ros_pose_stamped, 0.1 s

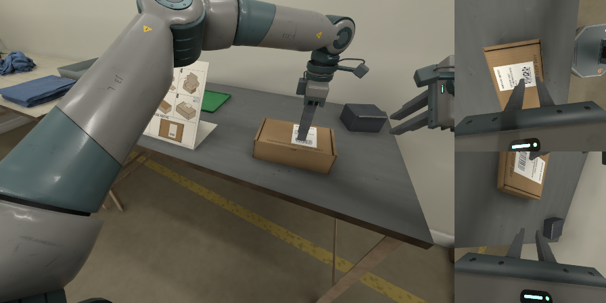R 684 -231 182, 60 8 -80, 80 5 60, 30. L 676 -16 109, 0 0 -100, -100 -2 0, 30. Base. Head 20 39. Camera 137 28 437, 72 27 -63, 35 -94 0
right_pose: {position: {x: 0.6839, y: -0.2308, z: 0.1823}, orientation: {x: 0.644, y: 0.696, z: 0.244, w: 0.202}}
right_gripper: {position: 0.0300}
left_pose: {position: {x: 0.6764, y: -0.0158, z: 0.1092}, orientation: {x: -0.715, y: 0.699, z: -0.001, w: 0.001}}
left_gripper: {position: 0.0301}
base: {forward: 0.0000, left: 0.0000, turn_left: 0.000}
head: {pan: 0.357, tilt: 0.681}

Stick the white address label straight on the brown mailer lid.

right_pose: {position: {x: 0.6825, y: -0.2305, z: 0.1835}, orientation: {x: 0.644, y: 0.695, z: 0.245, w: 0.205}}
left_pose: {position: {x: 0.6689, y: 0.0363, z: 0.1664}, orientation: {x: -0.715, y: 0.700, z: -0.001, w: 0.000}}
base: {forward: 0.0001, left: 0.0002, turn_left: 0.000}
